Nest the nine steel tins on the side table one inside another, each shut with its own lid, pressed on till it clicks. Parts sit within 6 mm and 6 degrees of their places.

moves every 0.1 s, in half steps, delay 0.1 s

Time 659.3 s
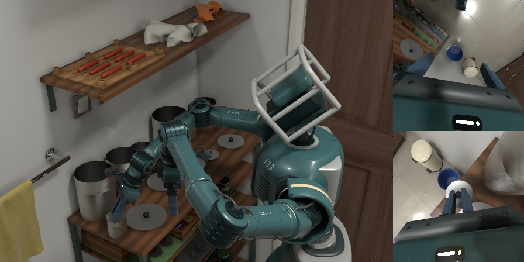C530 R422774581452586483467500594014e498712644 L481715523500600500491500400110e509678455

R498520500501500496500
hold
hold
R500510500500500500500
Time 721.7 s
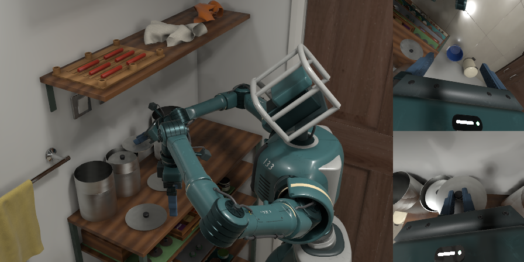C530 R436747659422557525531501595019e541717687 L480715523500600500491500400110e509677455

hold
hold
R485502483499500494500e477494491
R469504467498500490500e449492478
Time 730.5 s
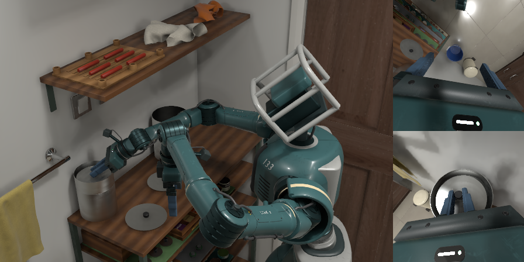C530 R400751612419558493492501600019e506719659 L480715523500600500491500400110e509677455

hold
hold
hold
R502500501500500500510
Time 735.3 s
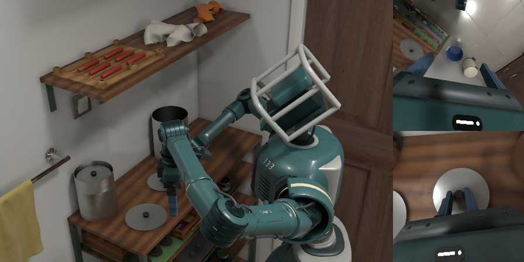C530 R459790654441579519531501595023e547722688 L480715523500600500491500400110e509677455

hold
R500496500
R498478499500498500500
R495452495500494500500
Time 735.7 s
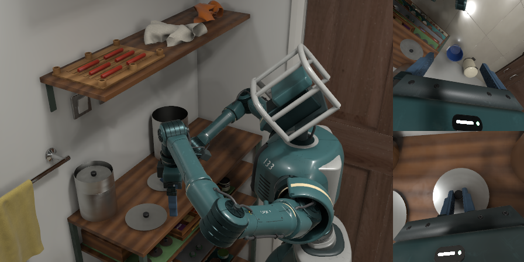C530 R459790654441579518531501595019e547722688 L480715523500600500491500400110e509677455

R487426489500488500500
R479408481500482500500
R473402476500476500500
R471398474500476500500
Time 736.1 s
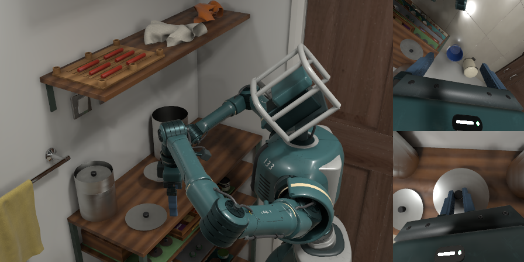C530 R456774651440579512521501598019e549719689 L480715523500600500491500400110e509677455

R469400475500476500500
R465400470500476500500
R461404467500476500500
R457412461500476500500e457472484 Le500500500
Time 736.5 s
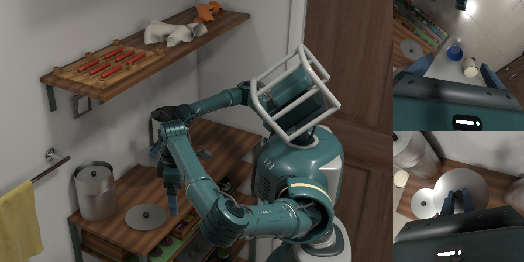C530 R449753645438579501503501600019e545714688 L480715523500600500491500400110e509677455

R447428452500476502500
R437450446500478502500
R426476436500478500500
R423498433498478500500
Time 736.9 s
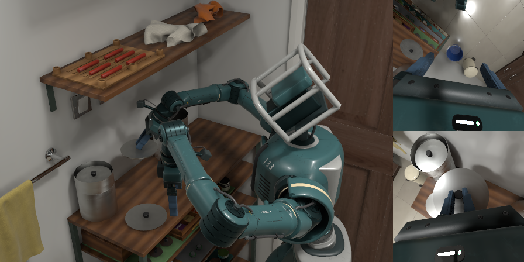C530 R436739633439579490484500599019e530709681 L480715523500600500491500400110e509677455

R423512431499476502500
R429516438500478502500
R441514447500482502500
R458510463500488502500
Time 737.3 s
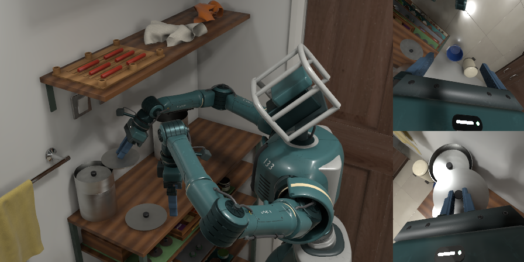C530 R422741621441579481470500595019e519710673 L480715523500600500491500400110e509677455

R479506483
R493502496
hold
hold
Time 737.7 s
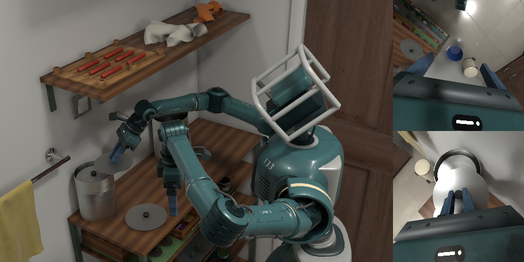C530 R418742618441578479467500594019e514711668 L480715523500600500491500400110e509677455

R482500494501500496500
R464502487502500491500
R448504480504500491500
R441506480504500493500
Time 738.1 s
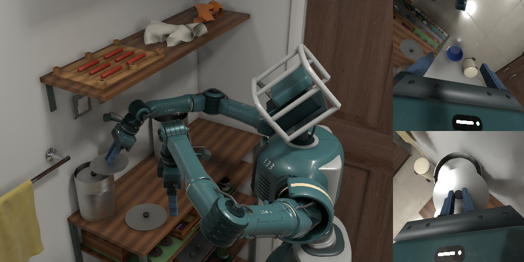C530 R412743615445581480466501594019e507710661 L480715523500600500491500400110e509677455

R444508483502500493500
R455508485502500493500
R470508489
R484506494
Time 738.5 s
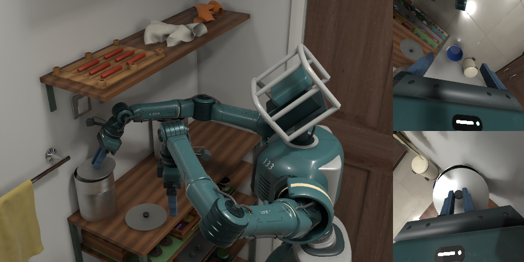C530 R403744612449584481466501594019e501710650 L480715523500600500491500400110e509677455

R489506499
R489504499
R493504496499500504500
R498506499498500509500
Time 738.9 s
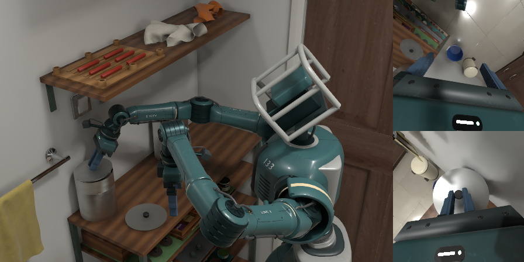C530 R400745611448583481466500594019e499710646 L480715523500600500491500400110e509677455

R500508502495500512500
R500510500495500512500
R500508500496500509500
hold
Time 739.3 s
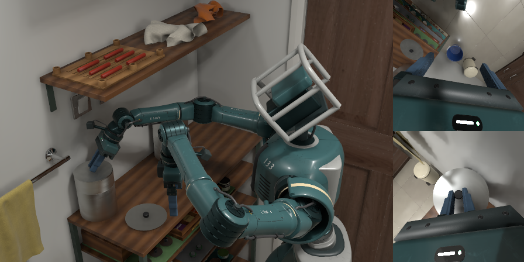C530 R400747612442579479466500594019e501712650 L481715523500600500491500400110e509677455

hold
R498512499501500498500
R498520499
R498528499501500496500
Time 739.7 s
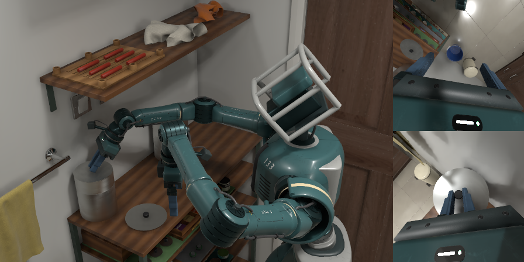C530 R400747612442578479466500594019e501713651 L481715523500600500491500400110e509677455

R496536499502500493500
R496538499
R496534499
R498518499500500498500
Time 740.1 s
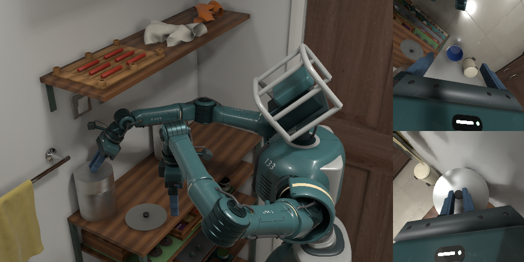C530 R400747612442579479466500594019e501713651 L481715523500600500491500400110e509677455

R500502498500500500500
R500496498500500500500
R500494498499500502500
hold
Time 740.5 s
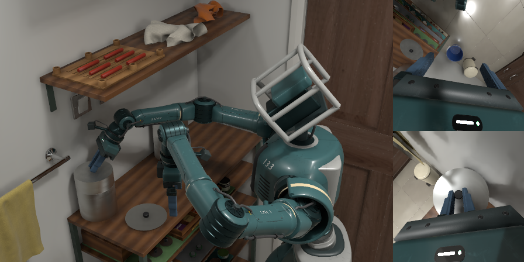C530 R401747612442578479466500594019e502713652 L480715523500600500491500400110e509677455

hold
R498496499
R498498499500500500510
R498500499500500500508
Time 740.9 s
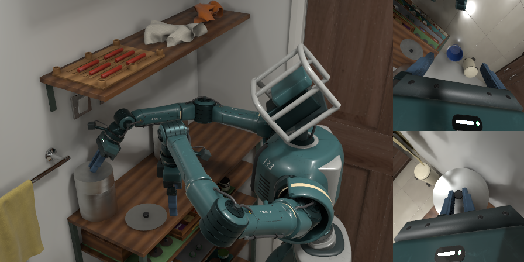C530 R400747612442578479466500594021e502713652 L480715523500600500491500400110e509677455

R500500500
hold
R500502502499500502500
R500500500495500512500
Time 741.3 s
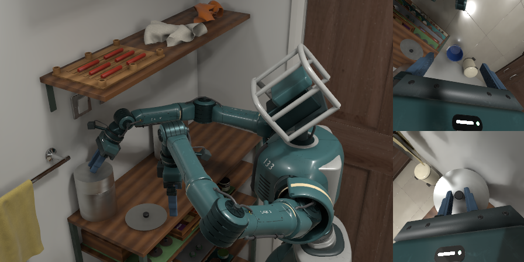C530 R400747611441578479466500594027e501713652 L480715523500600500491500400110e509677455

R500496500491500523500e522510538
R500496502491500529500
R500496500489500530500
R500498498489500530500
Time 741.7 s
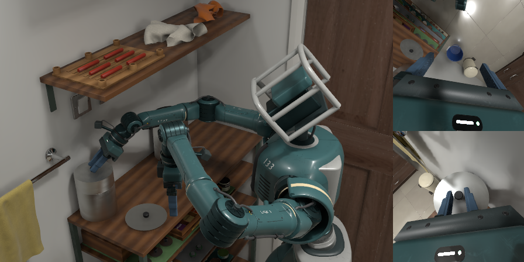C530 R400746612429566475466500594027e505715658 L480715523500600500491500400110e509677455

R500500498489500530500
R498500500489500530500
R498500500489500530500
R498502499489500530500
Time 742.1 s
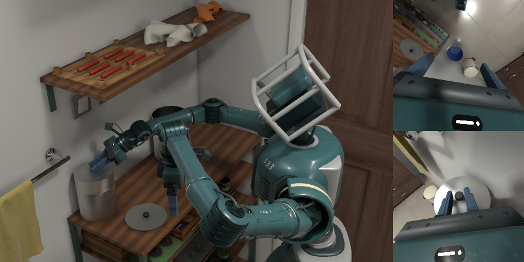C530 R400746612417548470466500594027e510720664 L480715523500600500491500400110e509677455

R500504498489500530500
hold
R500502502498500507500
hold
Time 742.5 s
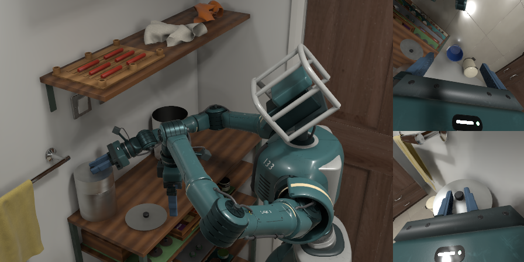C530 R400746611411532468466501594027e514729666 L480715523500600500491500400110e509677455

R500502500500500500473
hold
hold
hold
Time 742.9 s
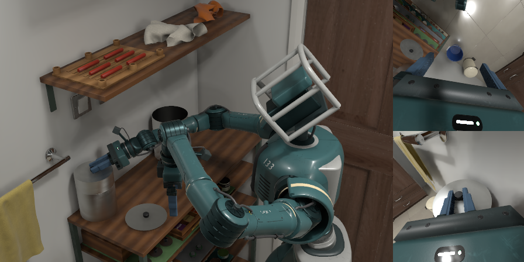C530 R400747612411532468466501594020e514729666 L480715523500600500491500400110e509677455

hold
R500496498
R500494498
R500490498
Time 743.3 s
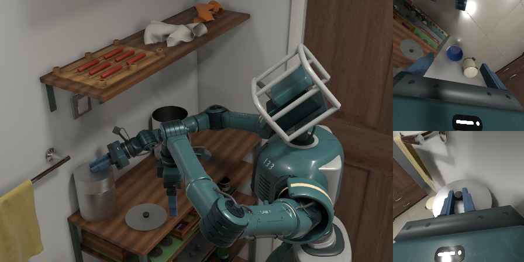C530 R400747612411532468466500594019e514729666 L480715523500600500491500400110e509677455

R500486500
R500482500
R502478500
R501470498
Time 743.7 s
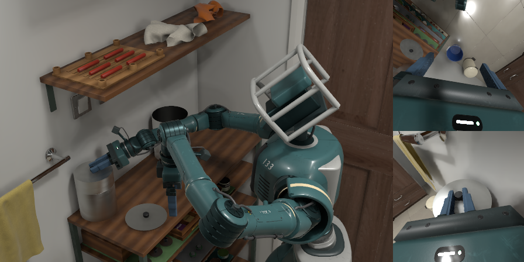C530 R400746612411534468466501594019e514728666 L480715523500600500491500400110e509677455

R504464499
R507462502e504482509
R514462507
R521462511499500504500
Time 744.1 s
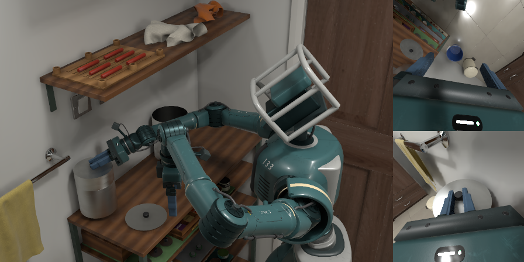C530 R400742612411534468466501594019e514726667 L480715523500600500491500400110e509677455

R528460514
R535462518
R542460520
R552456528
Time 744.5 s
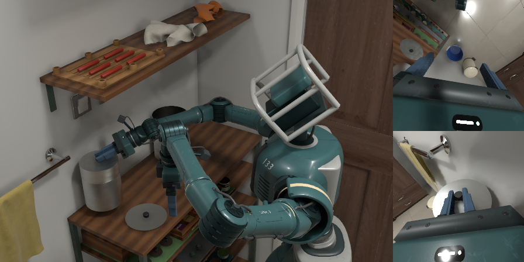C530 R406737615411533468466501594019e518723672 L480715523500600500491500400110e509677455

R560452534
R570448540
R579448542e574472547
R586446546
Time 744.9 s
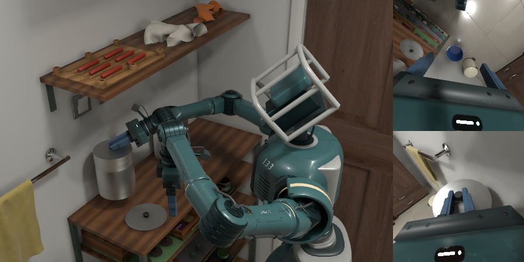C530 R420729622411533468466501594019e529720680 L480715523500600500491500400110e509677455

R588446548
R589444550
R591444549
R591446549
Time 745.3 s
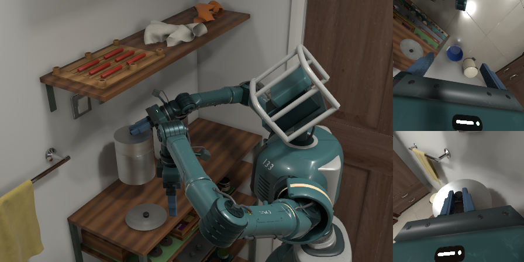C530 R438720632411533468466501594019e547715689 L480715523500600500491500400110e509677455

R591446551
R589448552499500504500
R589446552
R591448551
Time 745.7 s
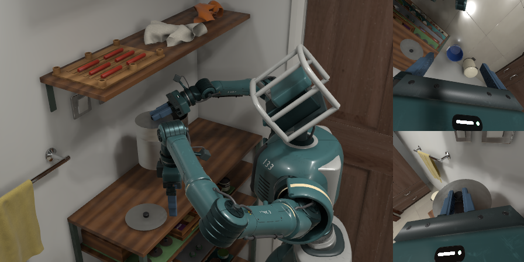C530 R456711643411533468466501594019e568712692 L480715523500600500491500400110e509677455

R591450551
R584452547
R579454544e578512480
R569458538
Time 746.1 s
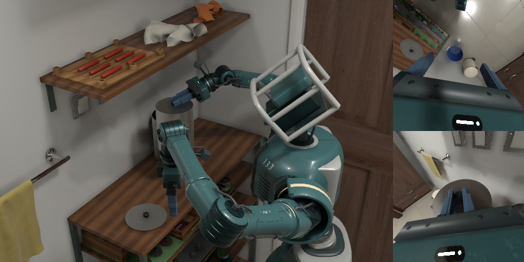C530 R475702653411533468466501594019e589711690 L480715523500600500491500400110e509677455

R561462536
R549468529
R539472523
R529478517
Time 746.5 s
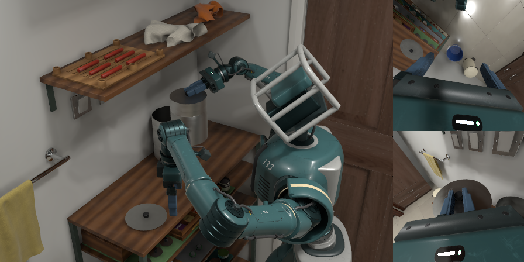C530 R486697659411532467466500594019e600714686 L480715523500600500491500400110e509678455

R520482514
R512486507
hold
R502492500
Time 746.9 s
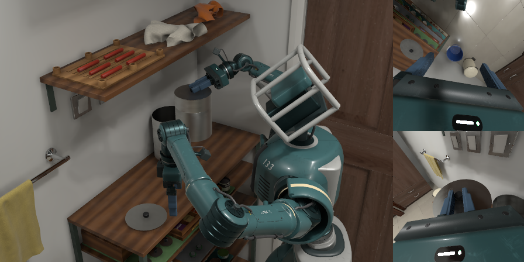C530 R490695662411532468466501594019e604715685 L480715523500600500491500400110e509677455

hold
hold
hold
R503490497
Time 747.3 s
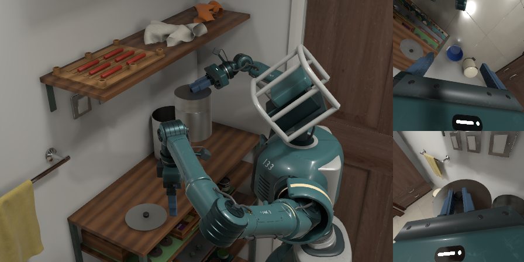C530 R490695662411532468466501594019e604715685 L480715523500600500491500400110e509677455

hold
hold
hold
R501492504
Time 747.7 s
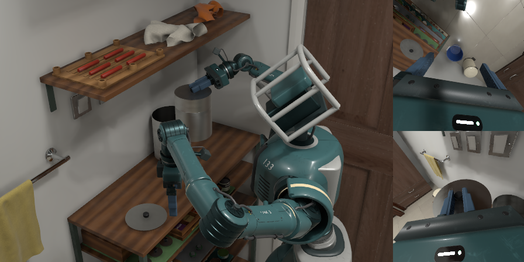C530 R490695662411532468466501594019e604715685 L480715523500600500491500400110e509677455

R499492511
R493492520
R486492528
R481494538
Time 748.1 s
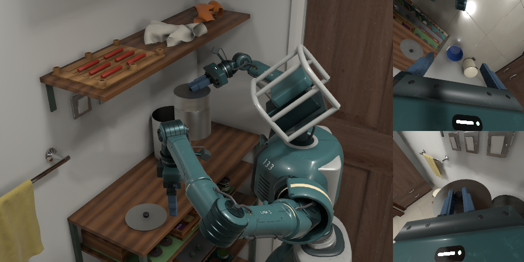C530 R488695666411532467466501594019e602715685 L480715523500600500491500400110e509677455

R476494543
R473492550
R470492553
R469492557
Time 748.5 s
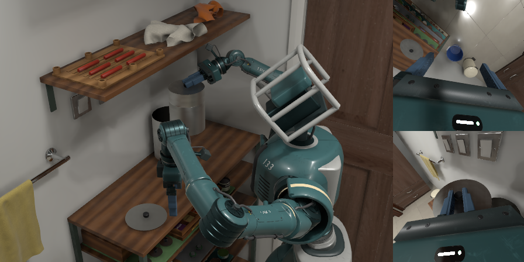C530 R483695675411532467466501594019e598714687 L480715523500600500491500400110e509677455

R468492560
R468494562
R468494560
R469492557
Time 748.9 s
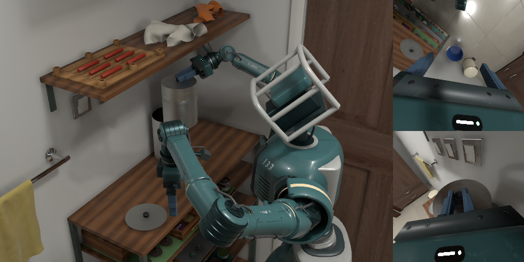C530 R475696688411532467466501594019e590713690 L480715523500600500491500400110e509677455

R469490555
R472490551
R474490546
R481490538
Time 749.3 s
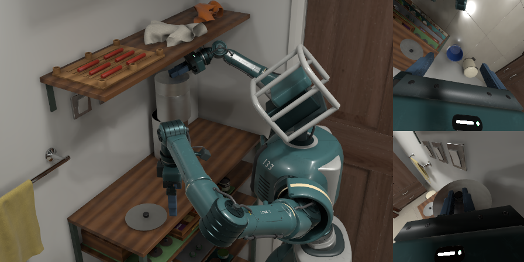C530 R468696700411532468466501594019e581712692 L480715523500600500491500400110e509678455

R485490531
R491490521
R495492512
R499496502
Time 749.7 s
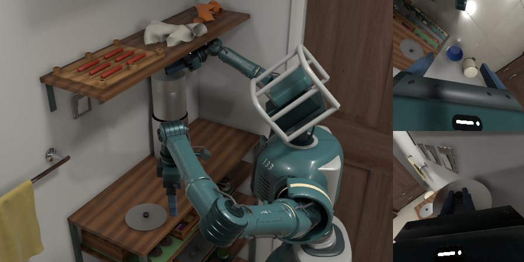C530 R465696706411532468466500594019e574711692 L480715523500600500491500400110e509677455

R501500498
R503506497
R504512499
R504520499
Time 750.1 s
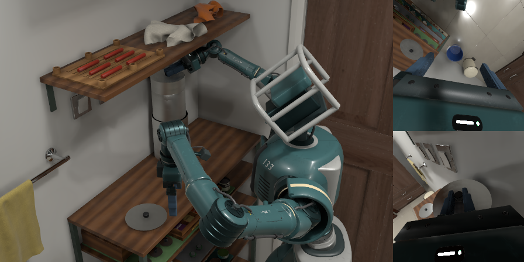C530 R464698707411531468466501594019e575711692 L480715523500600500491500400110e509677455

R503528497
R503542497
R503550497
R506564499
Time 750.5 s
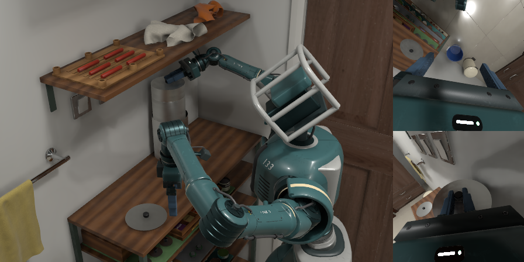C530 R464707707411531468466500594019e578712692 L480715523500600500491500400110e509677455

R504574499
R504584499
R503584497
R503578497
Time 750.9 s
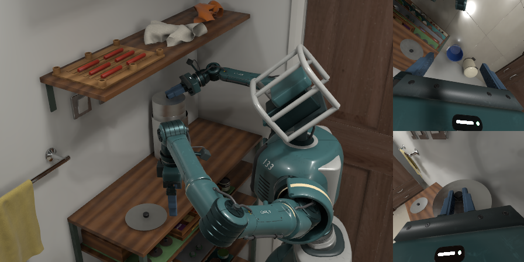C530 R464725707410531468467500594019e581712692 L480715523500600500491500400110e509678455

R504568499
R504554499
R503544497
R501528498
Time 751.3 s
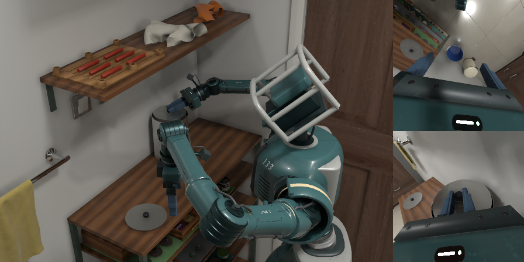C530 R464741707410531469467500594019e581713692 L480715523500600500491500400110e509678455

R503518497
R503510497
R503504497
hold
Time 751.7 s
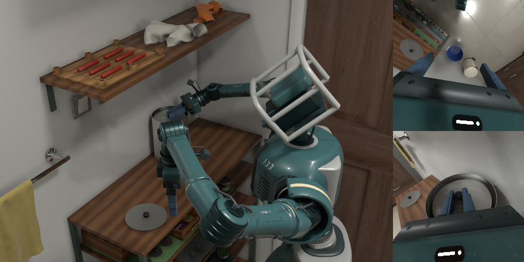C530 R464746707410531469467500594019e580713692 L480715523500600500491500400110e509677455

hold
hold
R501500498500500500510
R501500498500500500507
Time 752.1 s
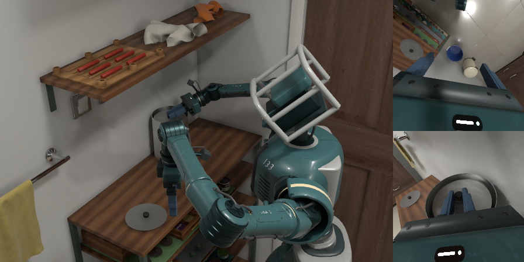C530 R464746707410531469467500594021e580713692 L480715523500600500491500400110e509677455

hold
hold
R500500500
R500480500
